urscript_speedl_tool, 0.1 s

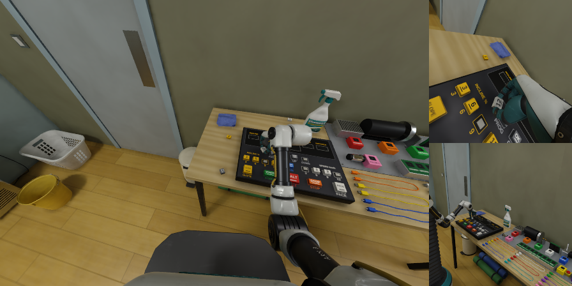R 244 557 458, 0 100 1, -27 -1 96, 11, tips 15 29 124, 16 65 125, 6 45 63, -10 42 57, -22 41 51. Base. Camera 649, 0 75 67, 100 0 0

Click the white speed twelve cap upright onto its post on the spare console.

speedl(in_tool([-0.190, -0.093, -0.003, -0.03, -0.03, 1.28]), a=5)
rq_move(255)
set_thumb([0.000, 0.000, 0.000])
set_index([0.000, 0.000, 0.000])
set_middle([0.000, 0.000, 0.000])
set_ring([-0.001, 0.010, -0.010])
set_little([-0.004, 0.010, -0.008])
set_base([0.000, 0.000, 0.00])
